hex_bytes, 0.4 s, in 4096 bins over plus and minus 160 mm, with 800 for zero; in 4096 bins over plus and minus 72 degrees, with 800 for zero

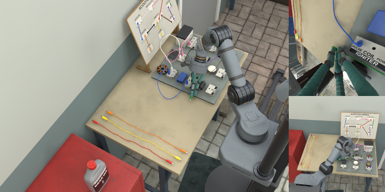R 176 1628 1152, -21 83 -52, -54 34 77, 10. Base. Camera 1653, -5 82 57, 100 6 0

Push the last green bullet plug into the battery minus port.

9227A735D7587CF74DEE8800800800
